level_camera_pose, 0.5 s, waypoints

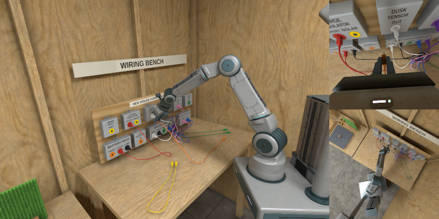R -70 429 1104, -39 81 43, 74 0 67, 12. Base. Camera 658, -2 31 95, 100 5 0
R483607526461581543574500567012 B500500500

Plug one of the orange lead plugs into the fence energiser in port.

R474633523458581541570500571000
